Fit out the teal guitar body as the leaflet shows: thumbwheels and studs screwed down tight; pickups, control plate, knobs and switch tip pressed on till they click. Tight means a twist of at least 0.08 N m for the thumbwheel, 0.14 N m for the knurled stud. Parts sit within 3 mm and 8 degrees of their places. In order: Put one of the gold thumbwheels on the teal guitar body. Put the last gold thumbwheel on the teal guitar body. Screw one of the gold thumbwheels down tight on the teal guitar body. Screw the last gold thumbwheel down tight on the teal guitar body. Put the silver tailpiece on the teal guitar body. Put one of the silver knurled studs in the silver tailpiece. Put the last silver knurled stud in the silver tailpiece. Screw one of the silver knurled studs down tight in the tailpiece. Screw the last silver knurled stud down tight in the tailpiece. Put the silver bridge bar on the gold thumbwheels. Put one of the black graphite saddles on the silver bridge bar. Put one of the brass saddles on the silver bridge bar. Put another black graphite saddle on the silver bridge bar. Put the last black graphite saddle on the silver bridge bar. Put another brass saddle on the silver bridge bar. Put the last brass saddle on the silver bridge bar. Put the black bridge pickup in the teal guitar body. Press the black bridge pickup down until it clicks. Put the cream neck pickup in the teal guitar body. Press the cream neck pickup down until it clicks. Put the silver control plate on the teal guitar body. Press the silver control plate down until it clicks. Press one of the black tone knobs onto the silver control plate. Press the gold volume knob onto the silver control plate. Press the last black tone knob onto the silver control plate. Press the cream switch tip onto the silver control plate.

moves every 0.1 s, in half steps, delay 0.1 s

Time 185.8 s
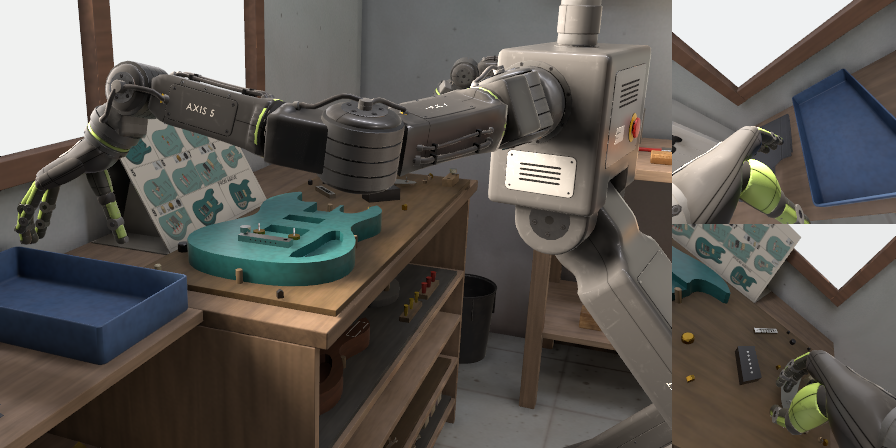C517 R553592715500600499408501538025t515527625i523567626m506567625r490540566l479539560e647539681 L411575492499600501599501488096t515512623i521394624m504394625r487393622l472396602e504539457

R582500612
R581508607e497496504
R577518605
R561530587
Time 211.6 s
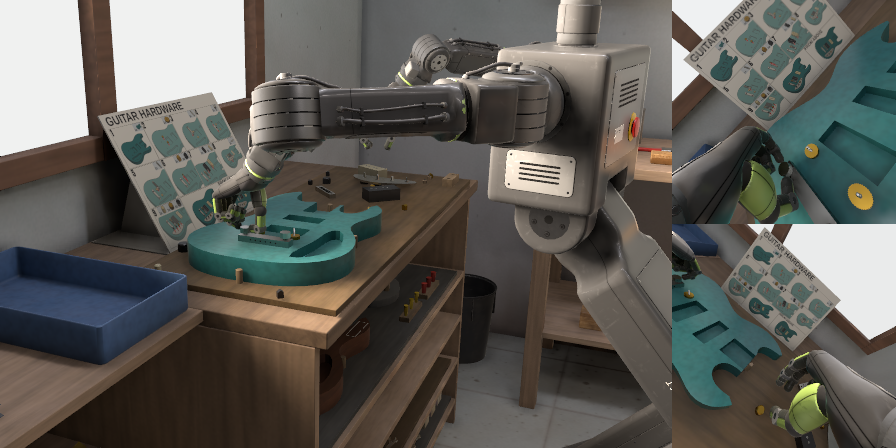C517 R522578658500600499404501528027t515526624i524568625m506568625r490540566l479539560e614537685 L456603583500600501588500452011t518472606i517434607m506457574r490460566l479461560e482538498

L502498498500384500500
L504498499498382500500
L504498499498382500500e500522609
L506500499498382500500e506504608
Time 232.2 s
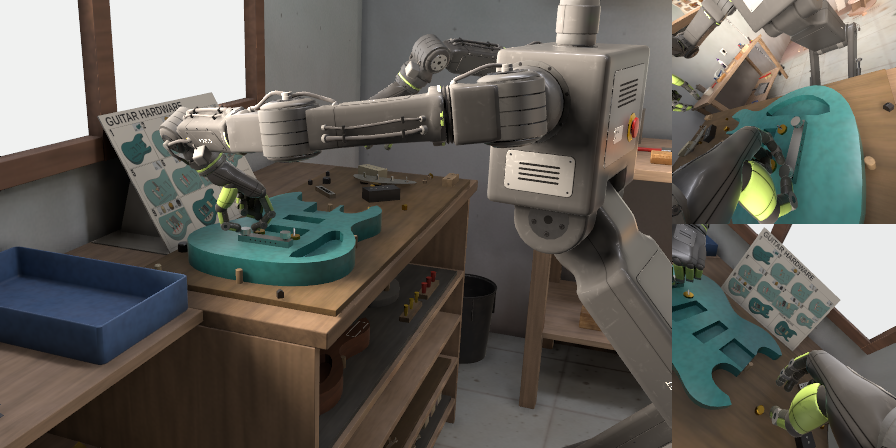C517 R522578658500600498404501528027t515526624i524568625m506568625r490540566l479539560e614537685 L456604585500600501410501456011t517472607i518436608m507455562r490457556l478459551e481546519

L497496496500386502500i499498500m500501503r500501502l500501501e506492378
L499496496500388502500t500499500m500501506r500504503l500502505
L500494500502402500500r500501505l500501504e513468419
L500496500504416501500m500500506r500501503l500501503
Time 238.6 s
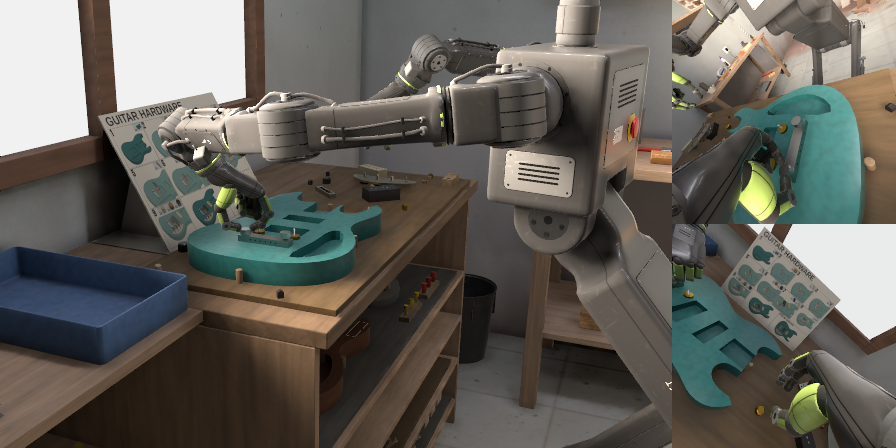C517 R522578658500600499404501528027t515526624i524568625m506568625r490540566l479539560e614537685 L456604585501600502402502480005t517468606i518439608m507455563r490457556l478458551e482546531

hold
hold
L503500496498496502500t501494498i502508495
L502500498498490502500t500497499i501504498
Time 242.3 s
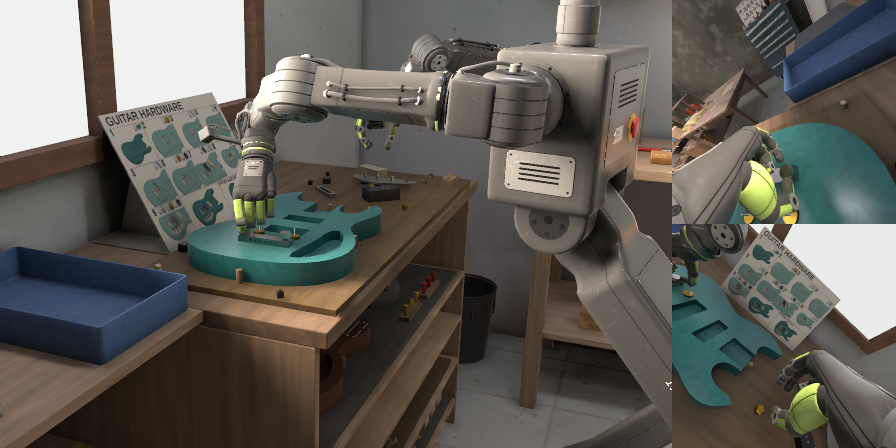C517 R522578658500600499404501528027t515526624i524568625m506568625r490540566l479539560e614537685 L457604584501600500504499600011t518472607i518434608m507456574r490459566l478461560e485534543

hold
Lt500502499i501506499
Lt500500498i501503498
Lt500498498i501504497m500500498r500500498l501499498
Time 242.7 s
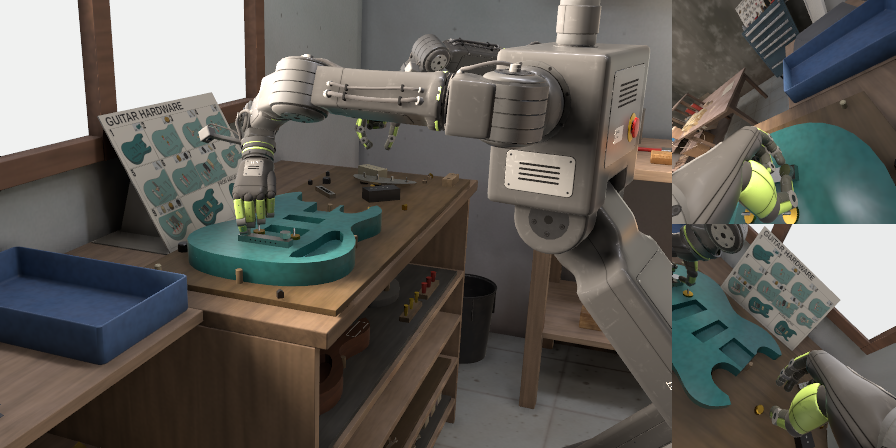C517 R522578658500600499404501528027t515526624i524568625m506568625r490540566l479539560e613537685 L457604584501600500504500600007t518470607i518440609m507456574r490459566l478461560e485534543

L500500498500522500500m500500497r500500497
L498500498500558500500t500496499i500503499l501500497
L499498496502588500500m500500497r500500497l500500498
L497498496502606500500i501505498l500500498e487462444
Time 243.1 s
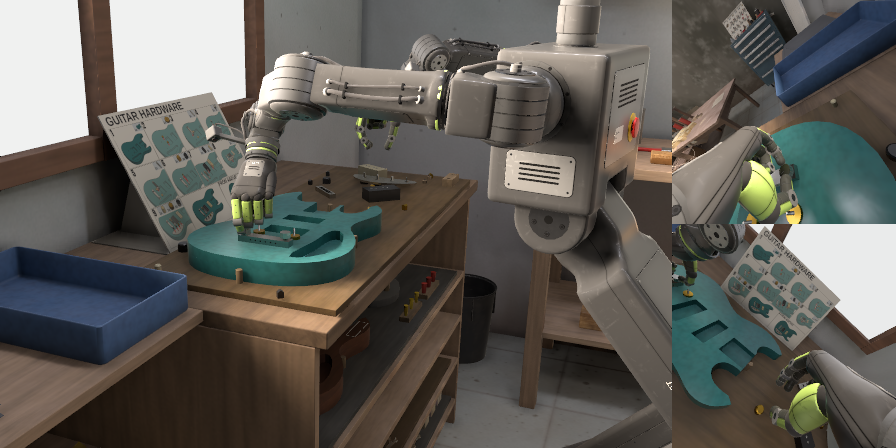C517 R522578658500600499404501528027t515526624i524568625m506568625r490540566l479539560e614537685 L457604584501600500532499595005t518468606i518439608m507456571r490459563l479461557e483530537

L497500496500614500500
L497500496500616500500e490468422
L496500497500616500500
L496500497500616500500t500496498i501506497m500500498r500499498l500499498
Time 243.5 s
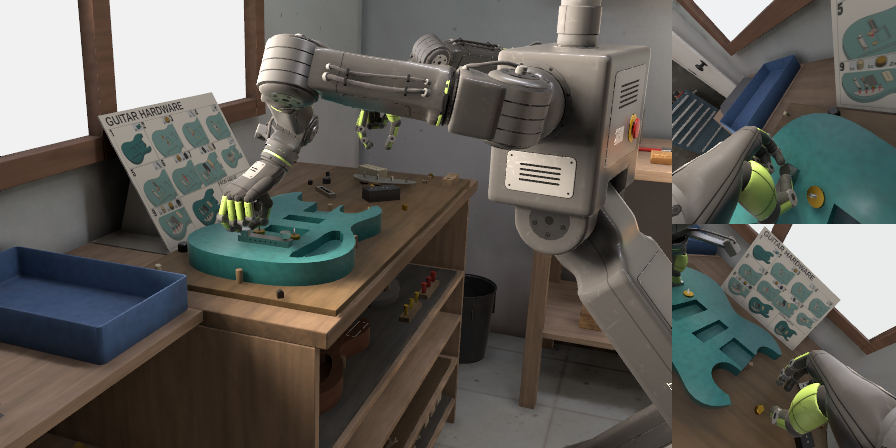C517 R522578658500600499404501528027t515526624i524568625m506568625r490540566l479539560e613537685 L456604583500600500592500538005t518468606i518439608m507456569r490459561l479461556e481523521

L498500498502616500500e500510391
L498500500502616500500t500495498i501508497m500500497
L498500500500606500500t500495497i501508496m500500497r499499498l500499498
L500500500500586500500e510492453
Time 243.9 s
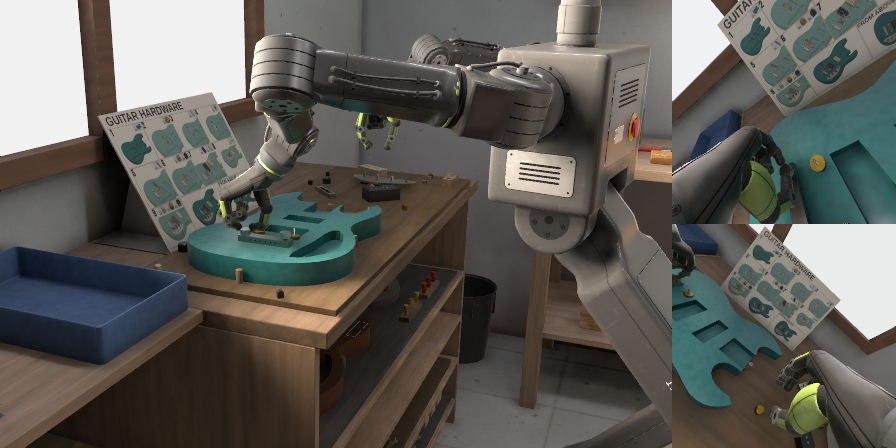C517 R522578658500600499404501528027t515526624i524568625m506568625r490540566l479539560e613537685 L456604584500600500589500455005t518468606i518439608m507456567r490459559l478460554e482524500

L500500498500572500500t500493496i502509495m500499498r500499498l500499498
L502500498500566498500
L502500498502558498500
L500500498502550500500t500494497i502510495m500500498r500499499l500500499
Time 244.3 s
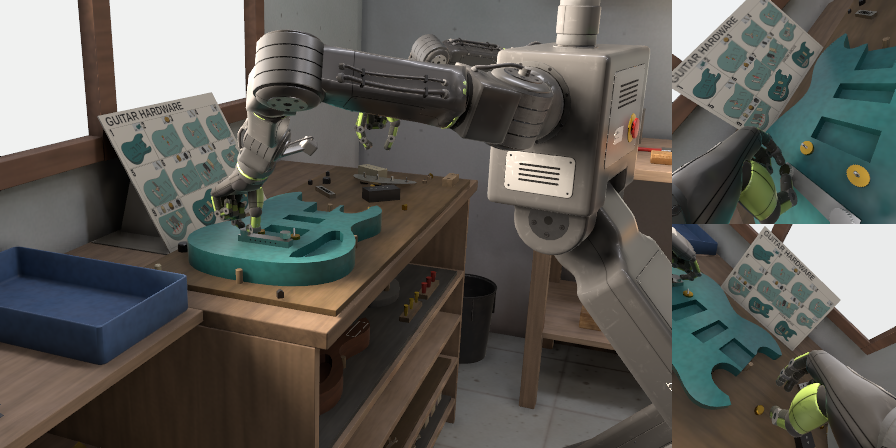C517 R521578658501600499404501528027t515526624i524568625m506568625r490540566l479539560e613537685 L456604584500600500553500415005t518468606i518439608m507455564r490458557l478458552e483521496

L500500500500548500500e497530492
L502500500500542500500
L502500498502524498500
hold
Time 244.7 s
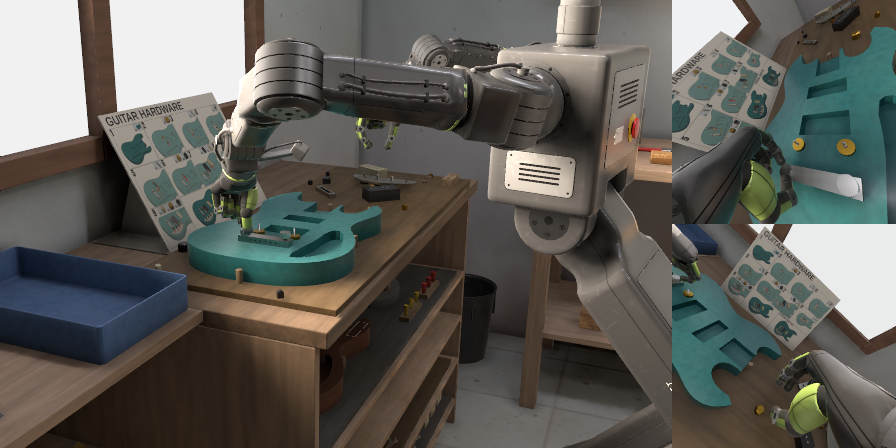C517 R522578658500600499404501528027t515526624i524568625m506568625r490540566l479539560e613537685 L456604584499600501523501403005t518468606i518439608m507455563r490457556l478458551e483527494

hold
L502500498500496500500
L500500498500492500500t500497499i501504498e500502498
L500500498500480500500t500501500i500499500e501504496
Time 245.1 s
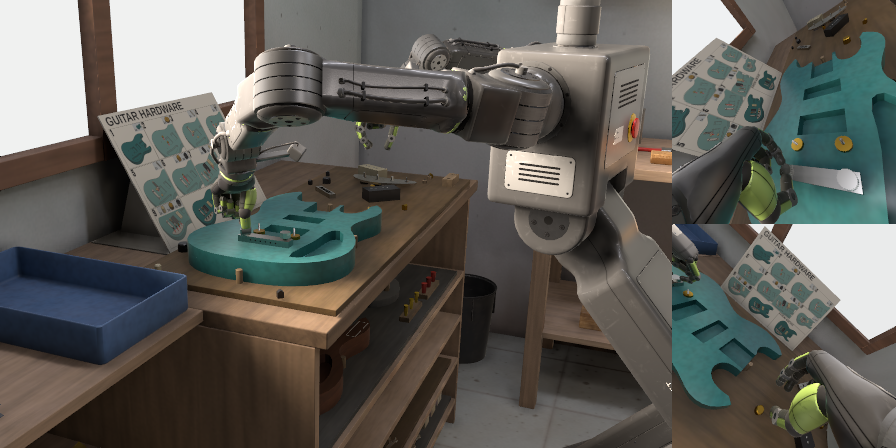C517 R522578658500600499404501528027t515526624i524568625m506568625r490540566l479539560e613537685 L456604584500600501523501403005t518468606i518439608m507455562r490457556l478458551e483527494

L500502498500470500500t500503501i499497500
L500506498500476500500t500505500i499496500
L500510498
Lt500501500i500497500m500500501
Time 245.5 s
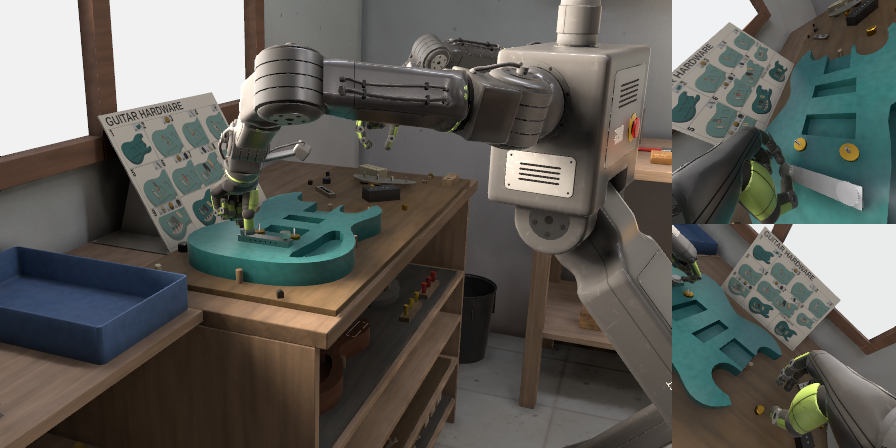C517 R522578658500600499404501528027t515526624i524568625m506568625r490540566l479539560e613537685 L455605584500600501539501408011t518472607i518436608m507455562r490457556l478458551e483527494

Li500499500m500501505r500501502l500500503
Lt500499500i500498500
hold
Lr500500502l500501501
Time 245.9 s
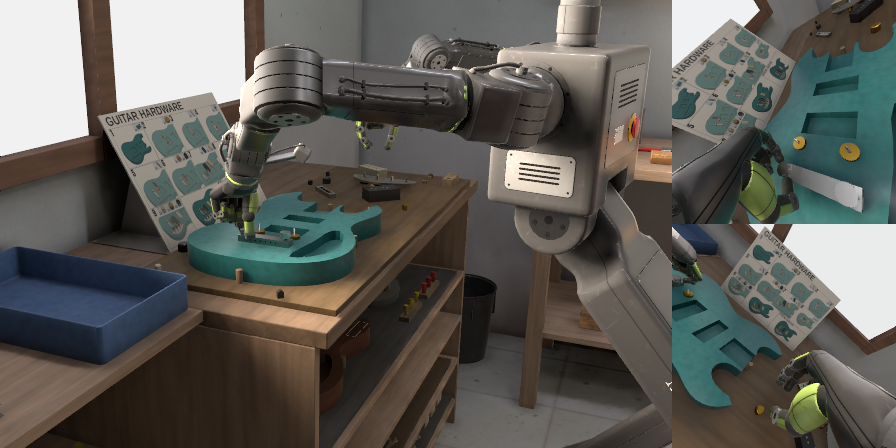C517 R522578658500600499404501528027t515526624i524568625m506568625r490540566l479539560e613537685 L455605584500600501539501408011t518472607i518434608m507456567r490458558l478459554e483527494

hold
L502498500r500501502
L504498503l501501501
hold
L502498500i500501500m500500501
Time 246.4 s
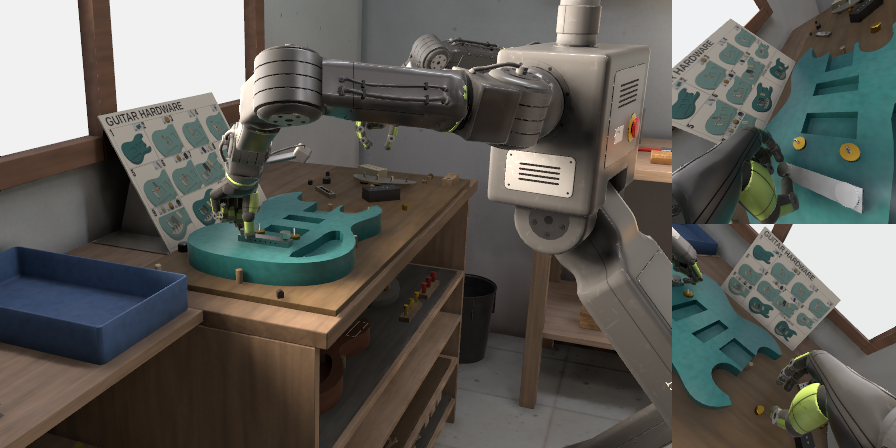C517 R522578658500600499404501528027t515526624i524568625m506568625r490540566l479539560e613537685 L456606584500600501539501408011t518472606i518434608m507456567r490459561l478460555e483527495

Lm500500504r500500502l500500502
Lm499500505r500501503l501501502
Lt499495500i500505500m499500506r500501505l501501504
hold
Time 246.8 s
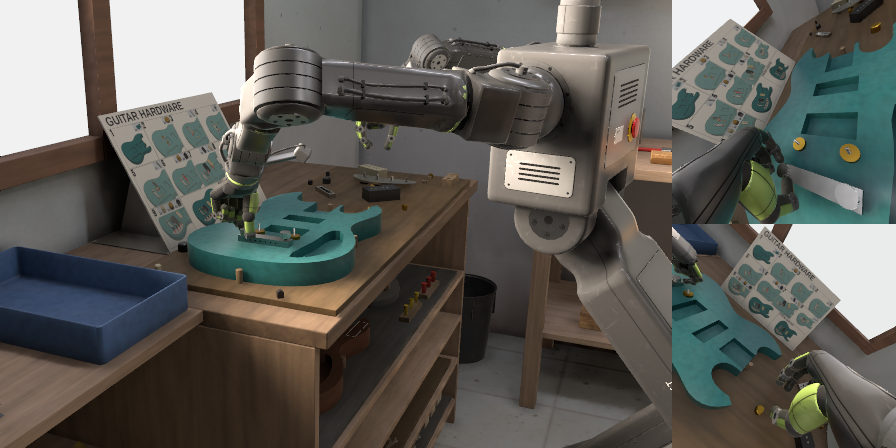C517 R522578658500600499404501528027t515526624i524568625m506568625r490540566l479539560e613537685 L455606584500600501539501408010t518471606i518435608m506457572r490460564l479461557e483527495

Lt500497500i499500500m500500502
Lt501496498i501505497m500500499
Lt501490495i502511494m500500497r500500497l500499498
Lt502484491i504517490
L502498498500510500500i504517490m500500497l501500497
L502496500500526500500t501483491i503518490m500500497r500500497l501500498
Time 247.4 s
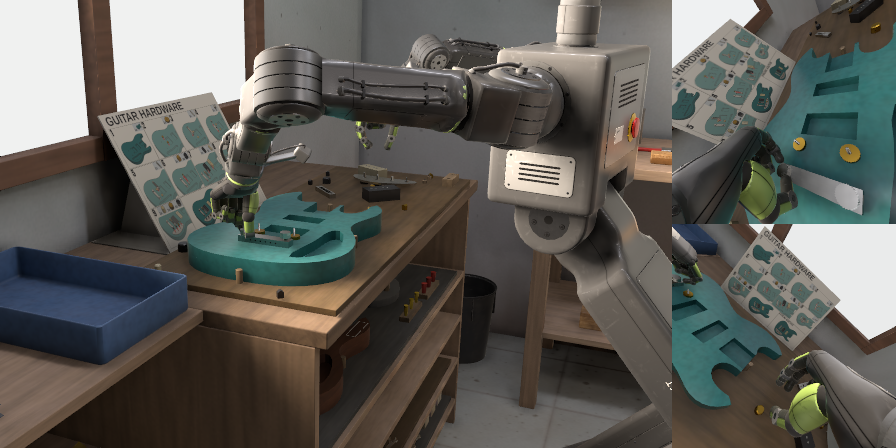C517 R522578658501600499404501528027t515526624i524568625m506568625r490540566l479539560e613537685 L455606584500600501538501407008t519469606i520435608m506457571r490460563l479460557e483527494

L504496501500538500500t501483492m500500497l501500498
L502494502500542500500i498513493m500500497r500500497l500500498
L502496502500534500500t501484492i500514493m500500497r500500497l500500498
L500496502t501486493i501513493m501500497l500500498
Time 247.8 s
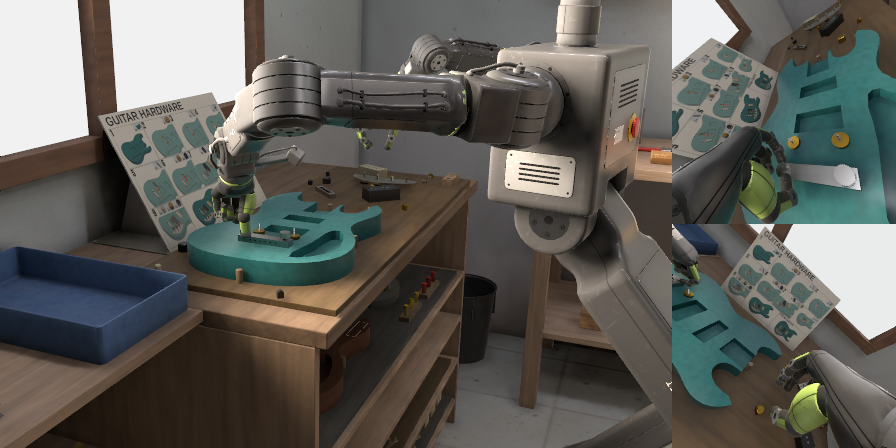C517 R522578658500600499404501528027t515526624i524568625m506568625r490540566l479539560e613537685 L456605584501600501512501401005t518468606i518438607m506457568r491460561l479461555e483533494

Lt500484491i503515491m501500497r500499497l500499498
Lm500500497l500499498
Lm500499498
L498498500500510502500r499499499l500499499
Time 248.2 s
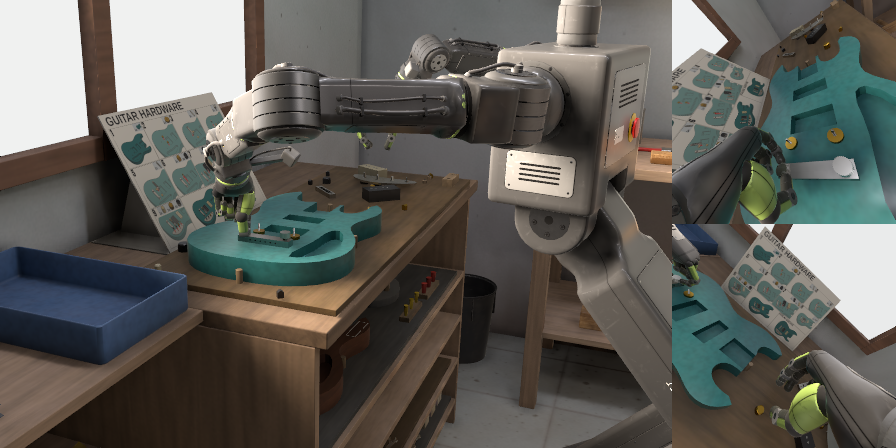C517 R522578658500600499404501528027t515526624i524568625m506568625r490540566l479539560e613537685 L456605584500600501508501400005t518468606i519439607m507457564r491459557l479460552e483533494

L498498502500532502500
L500498502500546500500
L502498502502550500500m500499499r500499499l500499499
L502498502502540500500
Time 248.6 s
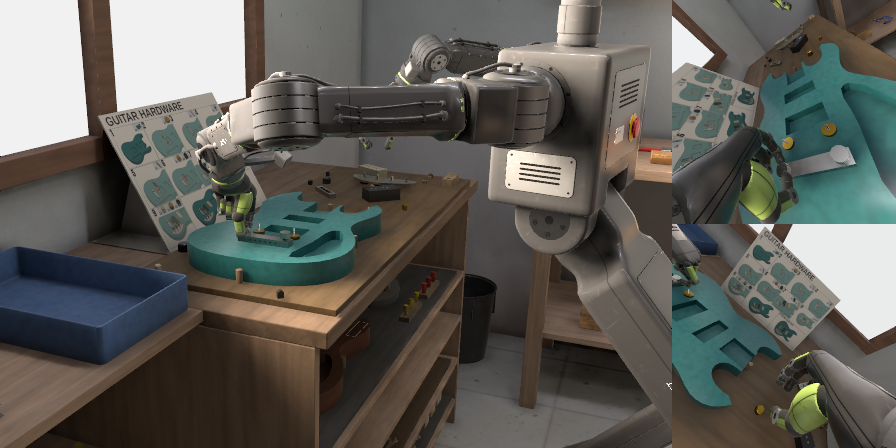C517 R522578658500600499404501528027t515526624i524568625m506568625r490540566l479539560e613537685 L456605585500600501484501401005t521468606i519439607m507456563r490458557l478459552e482539497

L502496502500522500500
hold
Lt496484491r500499500
hold
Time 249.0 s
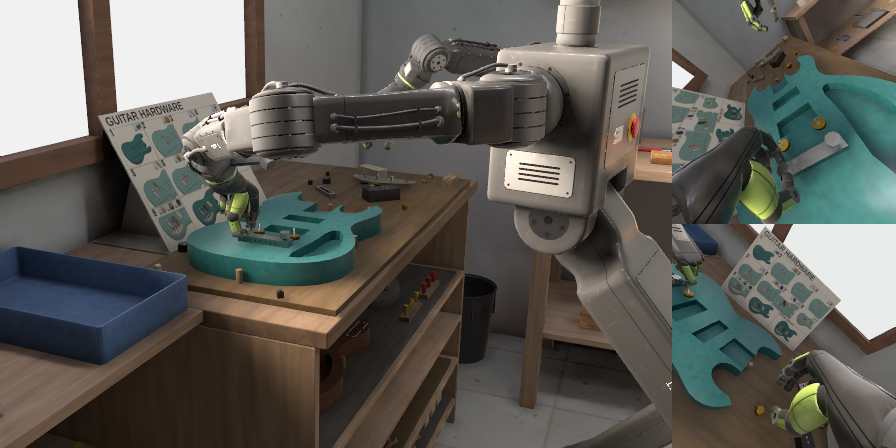C517 R522578658501600499404501528027t515526624i524568625m506568625r490540566l479539560e613537685 L455605585500600501470501405006t522468606i518439607m507455562r490458556l478458551e481540499

L504498501500512500500
L504498503500534500500
L504498503500538500500t495484490e493506539
L502498502500522500500
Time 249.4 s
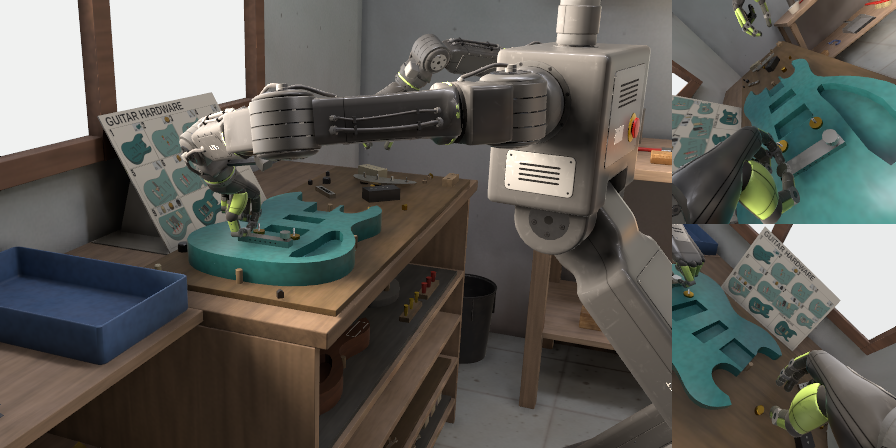C517 R522578658500600499404501528027t515526624i524568625m506568625r490540566l479539560e613537685 L456605585500600501456501410006t522468606i518439607m507455562r490457556l478458551e481541503

hold
hold
L500498502500522502500
L502498502500540502500t494484490i503515490
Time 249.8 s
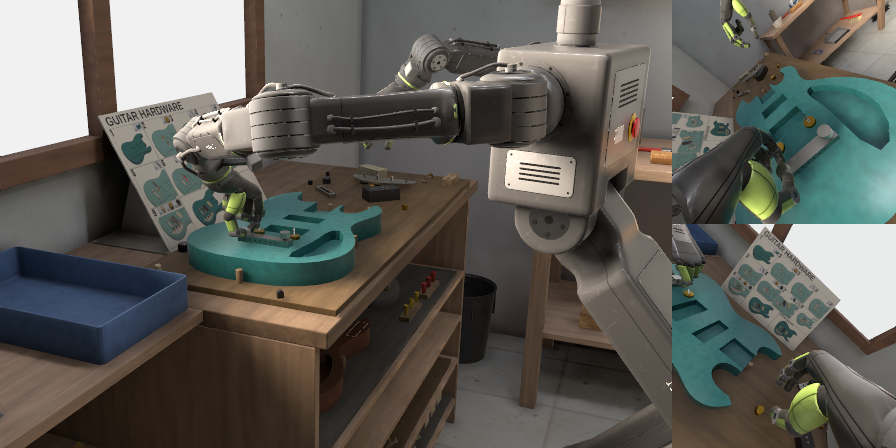C517 R522578658500600499404501528027t515526624i524568625m506568625r490540566l479539560e613537685 L456605585500600502450502414005t522468606i518439607m507455562r490457556l478458551e481541506

L502498502500532500500
hold
hold
Lt492484490i503516490
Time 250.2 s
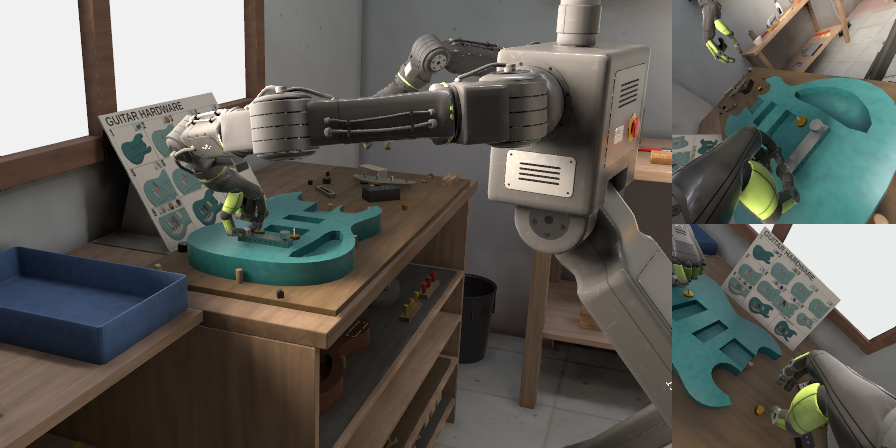C517 R522578658501600499404501528027t515526624i524568625m506568625r490540566l479539560e613537685 L456605585501600502435502424005t522468606i518439607m507455562r490457556l478458551e480543509

L500498502500504502500
L499498504500520502500
L499498504500534502500i500514491
L499496508500526500500t496485491i499511493
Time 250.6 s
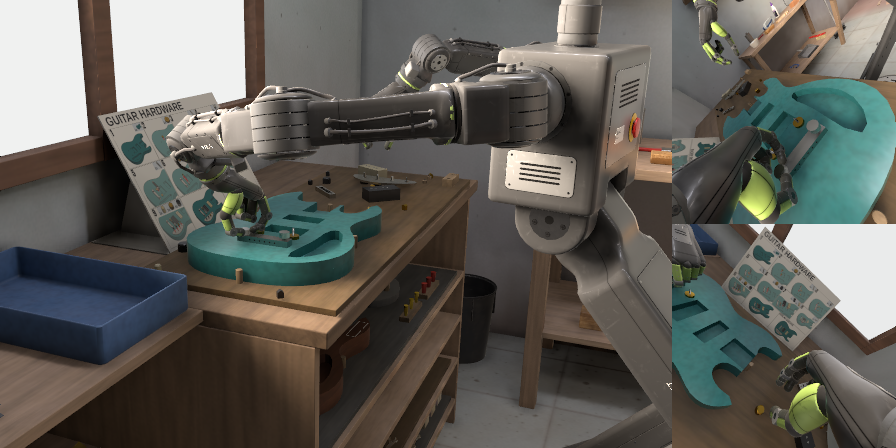C517 R522578657500600499404501528027t515526624i524568625m506568625r490540566l479539560e613537685 L457605584500600501428501430003t517467606i522442606m507455562r490457556l478458551e480543513

Lt503484492i499512494
Lt504483492
Li500509496
Lt502486493i502509496
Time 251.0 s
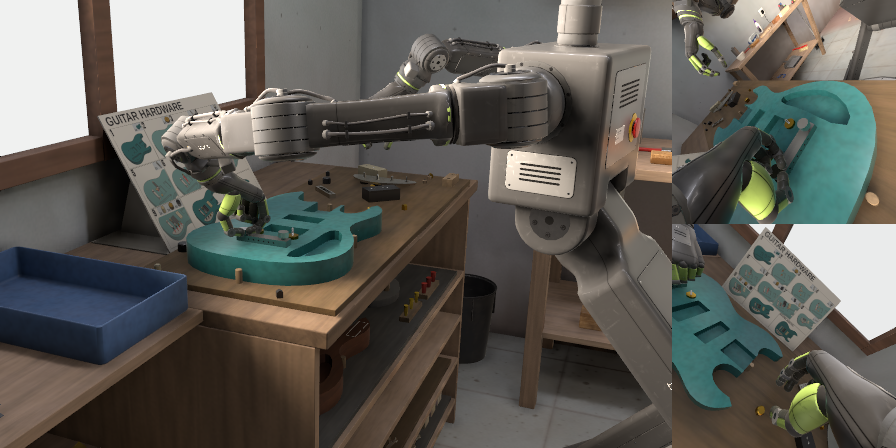C517 R521578657501600499404501528027t515526624i524568625m506568625r490540566l479539560e613537685 L457606584501600502423502437000t519460604i520448603m507455562r490457556l478458551e480544515

hold
Lt500493496i500504498m500501503r500501502l500501501
Lt499505501i499492502m500500505r500502506l501502505
Lt498513503i498484503m500501510r500502505l500501506
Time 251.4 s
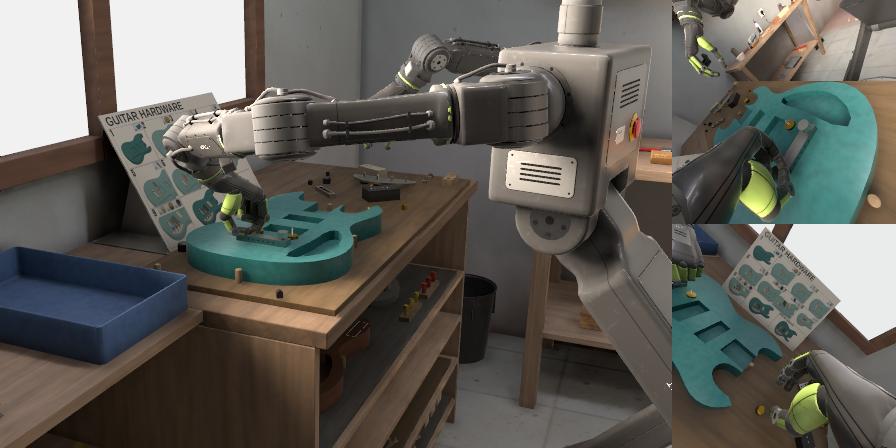C517 R522578657500600499404501528027t515526624i524568625m506568625r490540566l479539560e613537685 L457606584501600502423502437000t519460604i520449604m507455564r490458557l478459551e480544515

Lt498514503i497482504m500501505r500502507l501502507
Lt498513503i497481505m500500503
Lt499506500i497487503m499500504r500500504
Lt500501499i500498500l500500501
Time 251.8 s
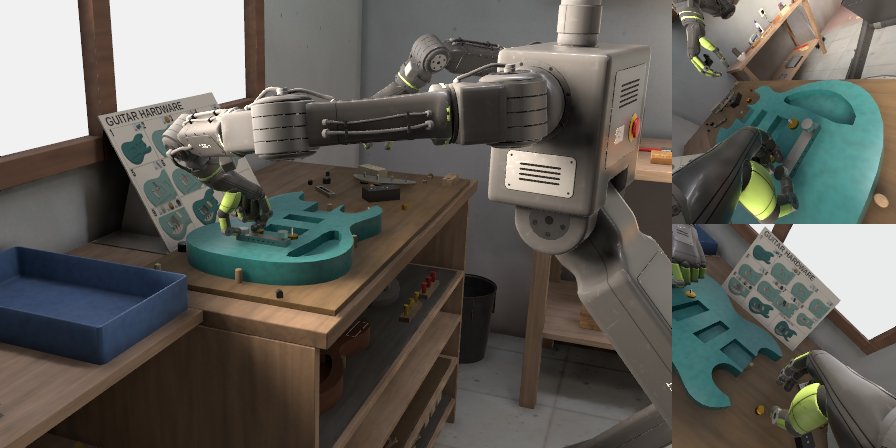C517 R521578658501600499404501529027t515526624i524568625m506568625r490540566l479539560e614537685 L456605586500600502423502437016t517474607i517430608m507456570r490460565l479461559e480544516

L503496494t500499499i500503499
Lm500500501
hold
Li500501500
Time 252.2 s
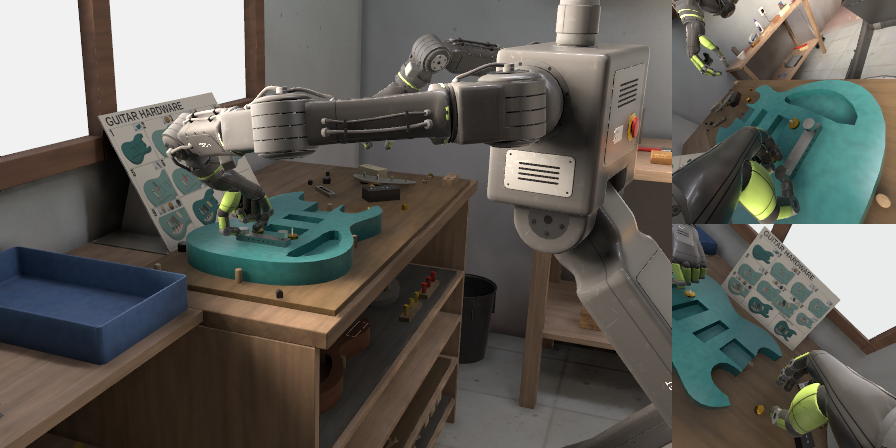C517 R522578658500600499404501528027t515526624i524568625m506568625r490540566l479539560e614537685 L456605585500600502423501436015t517474606i517431608m506456574r490459566l479461559e480543515

hold
L502498500t500497500i500503500
L497498504500498500500t500497499i501505499m500500499r500500499
L493498507500492500500t500498500i500503500m501500500r500501500
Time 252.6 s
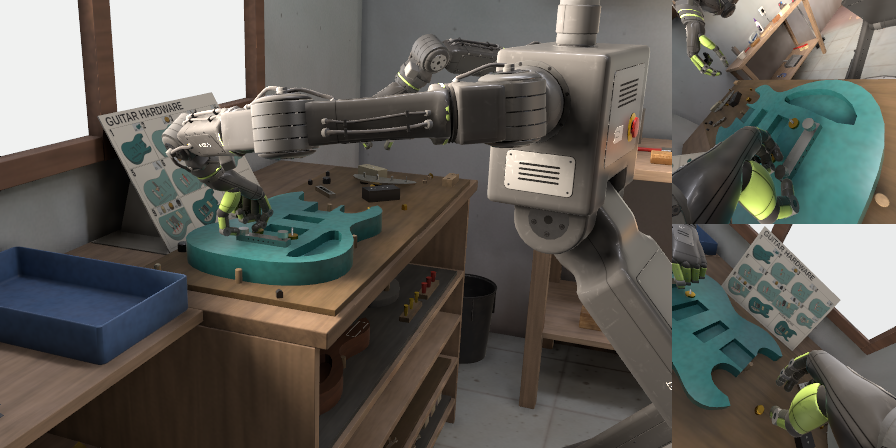C517 R522578658500600499404501528027t515526624i524568625m506568625r490540566l479539560e613537685 L456605586500600501423501436013t517473606i517433608m506456574r490459566l479461559e480544516

L495498505500476500500t501495498i501505498m500500499r500500499l500500499
L498498500500460502500t500501500i500500501m500500501r500500501l501500500e499490462
L501498496500454502500t500501500l500500501
L503496496502456500500t500502501l500500501
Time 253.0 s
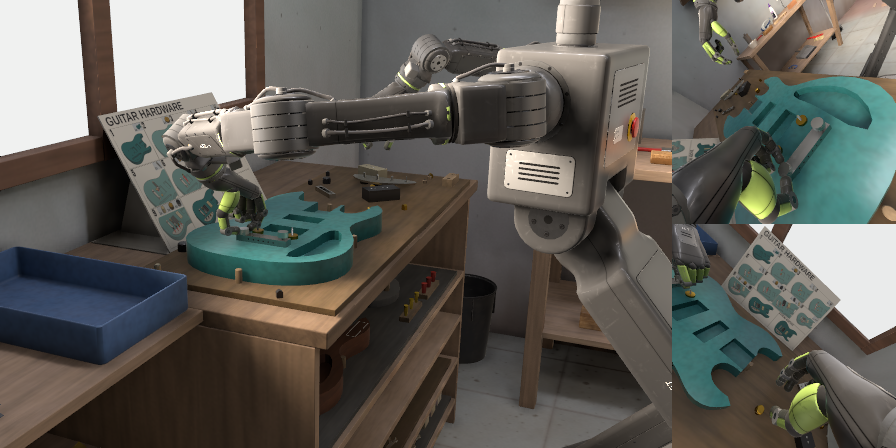C517 R522578658500600499404501528027t515526624i524568625m506568625r490540566l479539560e614537685 L454605587500600501438500421009t517471605i518436607m506456574r490460566l479461559e480542509

L502498498502472500500i500499500
hold
hold
hold
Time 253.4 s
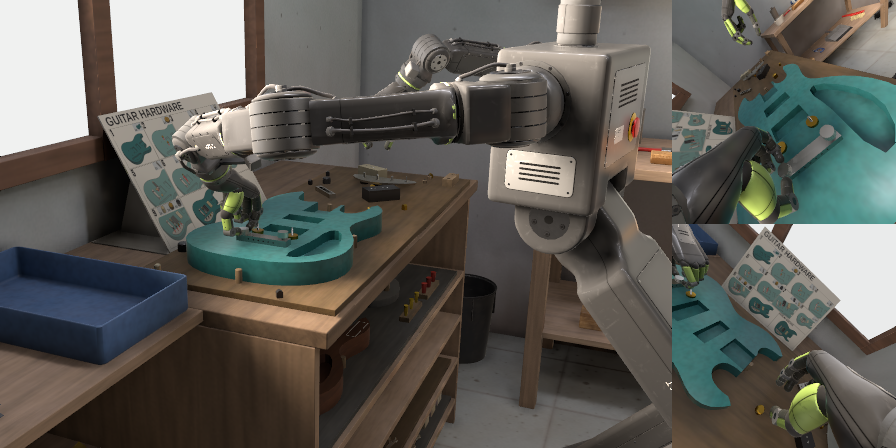C517 R522578658500600499404501528027t515526624i524568625m506568625r490540566l479539560e613537685 L455605586500600501452501412011t517472606i518435608m506456575r490460566l479461560e481542506

Lt500495500i500505500
hold
Lt500497500i500505500
Lt500502500i501505500
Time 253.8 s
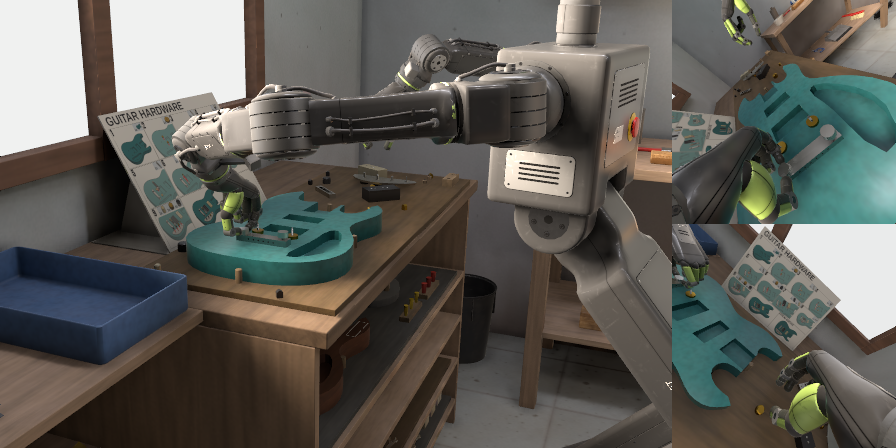C517 R522578658501600499404501528027t515526624i524568625m506568625r490540566l479539560e613537685 L454605586500600502452501412007t517470607i518438608m506456575r490460566l479461560e481542506

Lt501498498i501503498m500500499r500500499l500500499
Lt501491495i502509494m500500497r500500497l500500498
Lt502483492i503514491l501500497
Lt502483491i503516490m500500497r500500497
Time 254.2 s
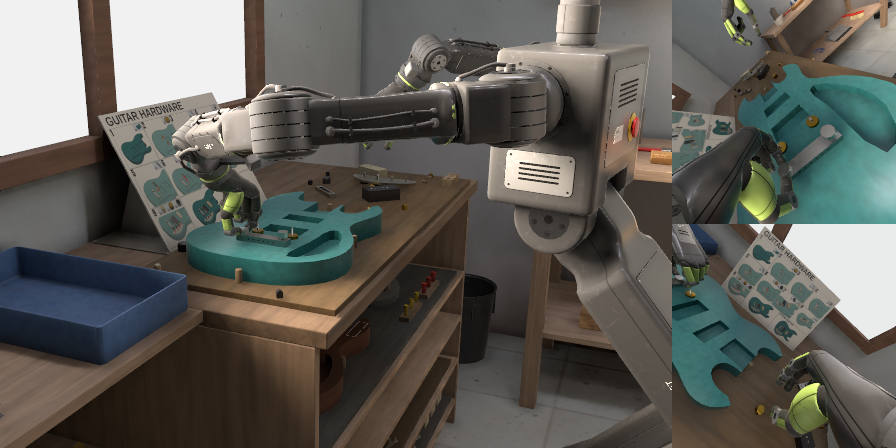C517 R522578658501600499404501528027t515526624i524568625m506568625r490540566l479539560e613537685 L454605587500600502452501412006t518469606i518439608m506456573r490460565l478461559e481542506

L502498498500504500500t502482491i503517490m500500497r500500497l501499497
L504498499500520500500i502518489m500500497
L502498500500536500500m500500497r500500497l500500498
L502498500498544500500m500500497r500500497l500500498e497504556
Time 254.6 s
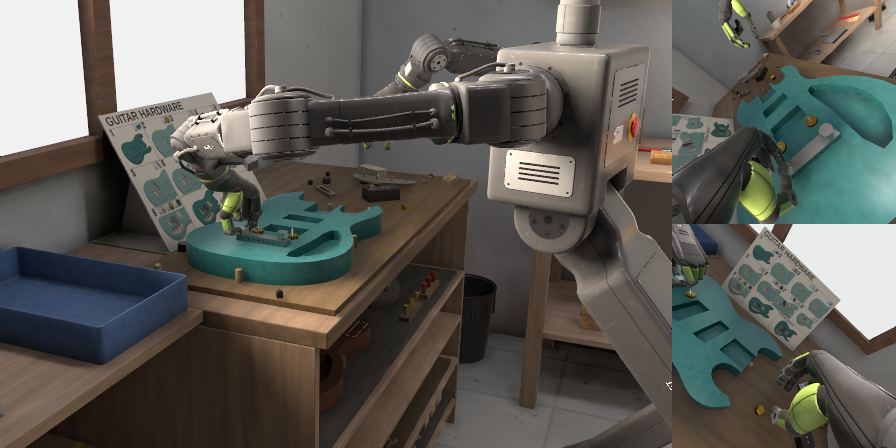C517 R522578658500600499404501528027t515526624i524568625m506568625r490540566l479539560e614537685 L454605587500600502444502417005t519469607i518439608m506456569r490460561l479460555e480543510

L504498501498544500500
L506498499500530500500t498483491m500500497r500499497l500499498
hold
Li503518488m500500497l500499498
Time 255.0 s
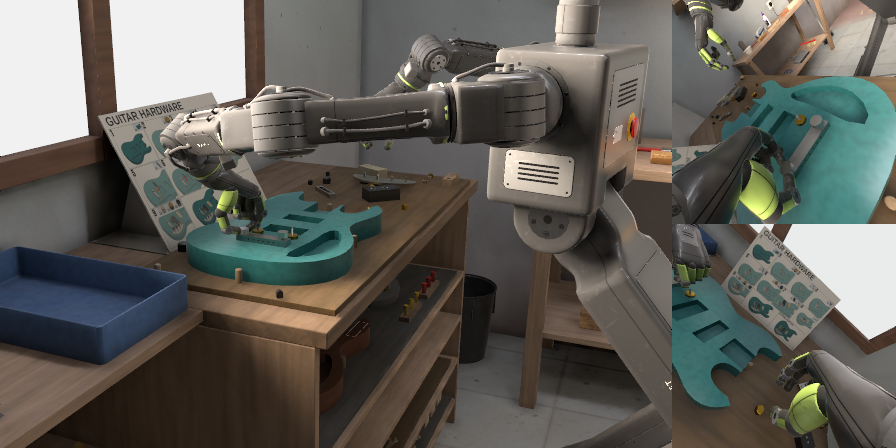C517 R521578658501600499404501528027t515526624i524568625m506568625r490540566l479539560e614537685 L454605587501600503426502433006t522469607i519439609m506456566r491459558l479460553e480543517

L505498495498502502500m500499498r499499499
hold
Lt498487494i503514492l500499499
Lt499495498i501505498r501500500l500500501
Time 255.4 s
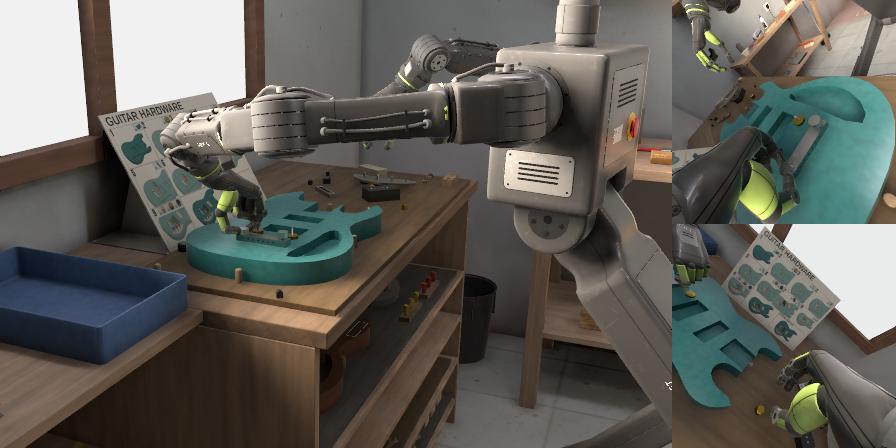C517 R522578658500600499404501528027t515526624i524568625m506568625r490540566l479539560e614537685 L454605587500600502425502434006t521469607i518439609m506455563r490458557l478459551e480543517

L502498498t500501500i500499500m500501501l500500501
Lt500504500i499497500
L502498498t500505501i500496500
hold
Lt499500500i500497500m500500502r499501502l500501501
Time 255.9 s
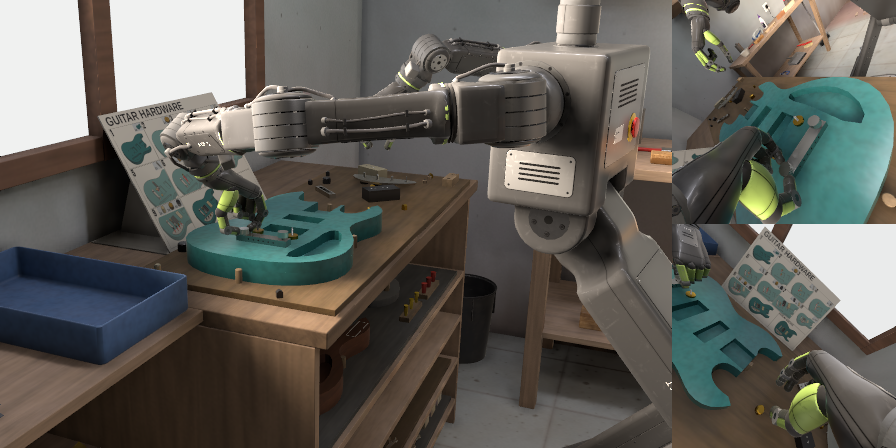C517 R522578658500600499404501528027t515526624i524568625m506568625r490540566l479539560e614537685 L455605587500600502425501434011t522473607i518436609m506456564r491458557l478459552e480543517

L500494498t498498499i500498499m500500506r499501504l501501504
L502482498t497498499i500499499m500500506l500500503
L502466498500498500500t497499499m500500506r500501506l500500503
L503448496500492500500m500500504l500500503
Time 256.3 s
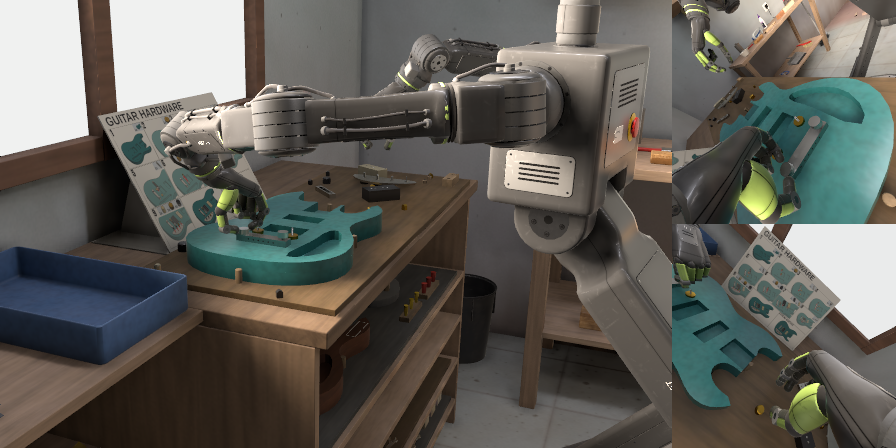C517 R522578658501600499404501528027t515526624i524568625m506568625r490540566l479539560e614537685 L455603587500600502425501434011t519472607i518434608m506457570r490459561l478460555e480542516

L506438497500480500500m500500503r500500504l500500502e498466469
L511448495500456500500m500500502r500500502l500500502e499466443
L513468492500436500500e508470422
L516482488500426500500r500500501
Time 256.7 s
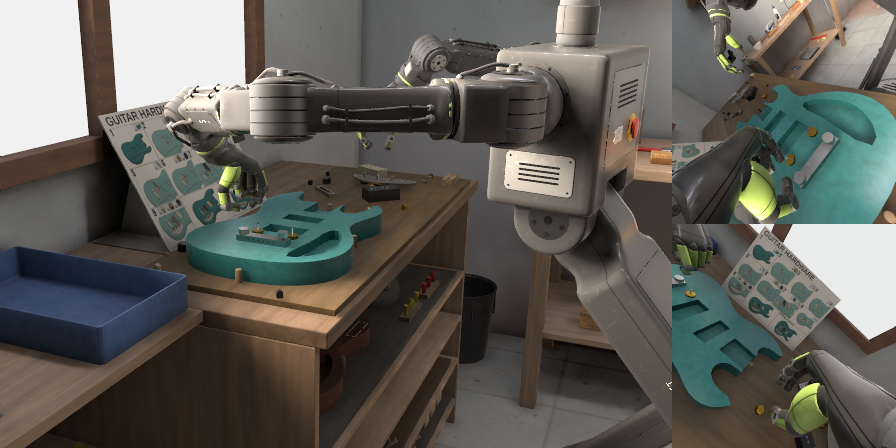C517 R522578658500600499404501528027t515526624i524568625m506568625r490540566l479539560e614537685 L456592586500600501442500418011t518472606i518434608m506457574r490460565l478460558e481535504

L517488490500424500500l501501501
L517490492502424500500
L517492494502428500500e516460458
L517492494502432500500e513450478
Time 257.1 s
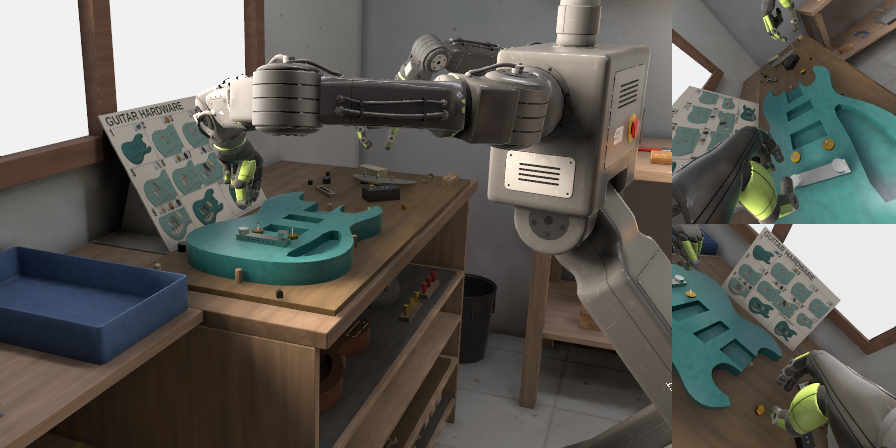C517 R522578658500600499404501528027t515526624i524568625m506568625r490540566l479539560e613537685 L459590584499600501495501400011t518472606i518434608m506457574r490460566l479461559e484528491

L515494494500438500500e512450487
L515496492500440498500e507476491
L515498492500440498500e501510492
L513498494500438500500e497526496
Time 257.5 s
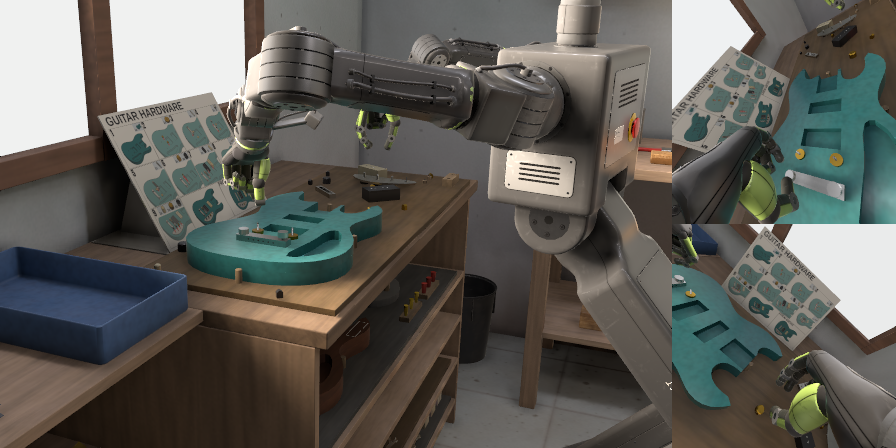C517 R522578658500600499404501528027t515526624i524568625m506568625r490540566l479539560e613537685 L462590583500600500540500408011t518472606i518434608m506457574r490460566l479461559e486523488

L511496493500432502500e495514509
L513496492500426500500e492498527
L517496494500424500500
L517496494500422502500
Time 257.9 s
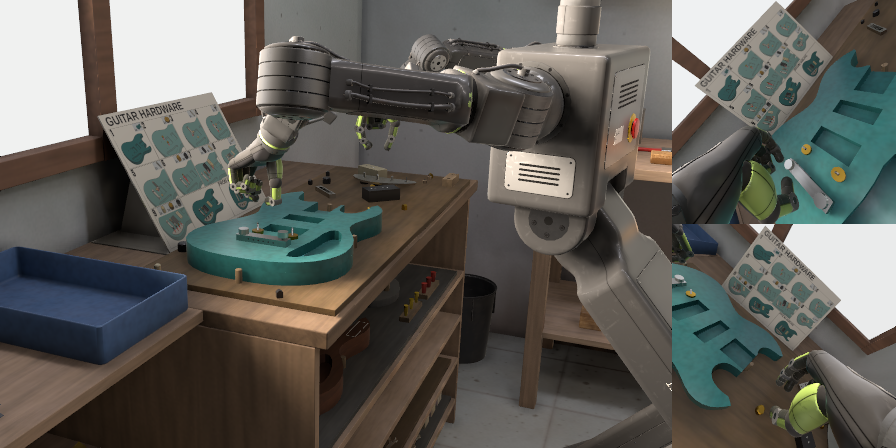C517 R522578658501600499404501528027t515526624i524568625m506568625r490540566l479539560e613537685 L465590581500600500580500440011t518472606i518434608m506457574r490460566l479461559e484524492

L517500492500422502500
L515500490500424500500e487494567
L517502490498424498500e489494571
L517502492498422500500e492488578
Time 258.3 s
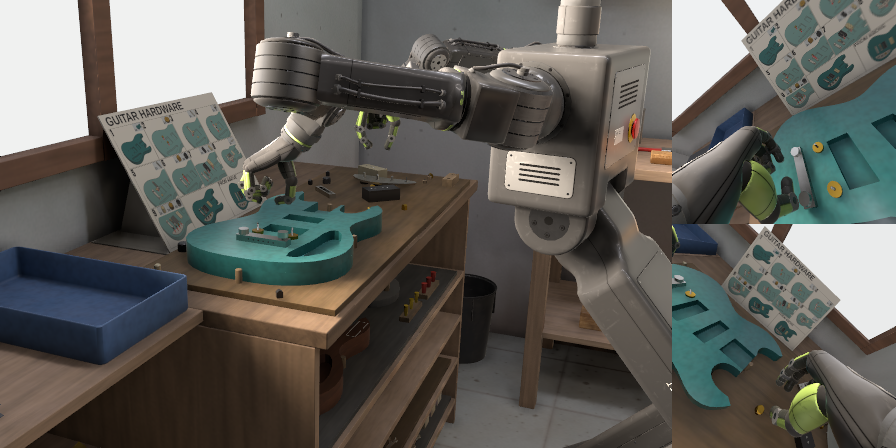C517 R522578658500600499404501528027t515526624i524568625m506568625r490540566l479539560e613537685 L468590579499600501600501492011t518472606i518434608m506457574r490460566l479461559e482523505

R502498498 L517504492498422500500e496492576
L517504492498422500500e497502566
L519508490498424498500e500508563
L517512490498424498500e504496561
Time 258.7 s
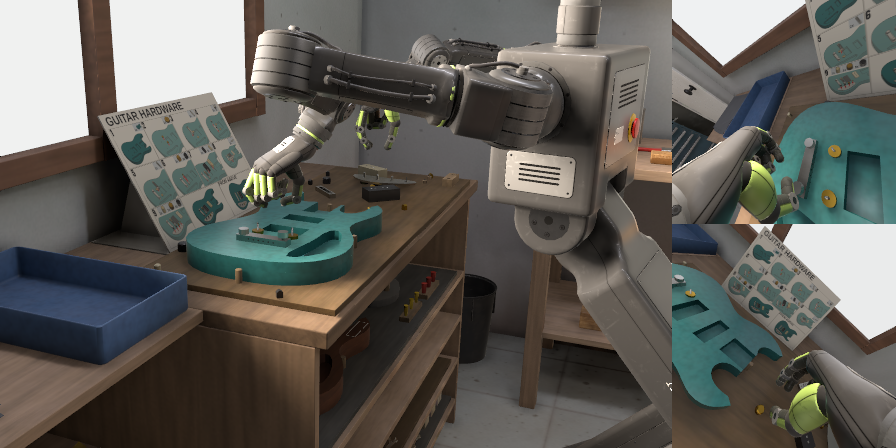C517 R522578658501600499404501528027t515526624i524568625m506568625r490540566l479539560e613537685 L472591578499600501588500548011t518472606i518434608m506457574r490460566l479461559e481523519

L515516492498432500500e506490549
L513518494500446500500e507494541
L509520495500466500500e505496527
L503518496500486500500e504496519
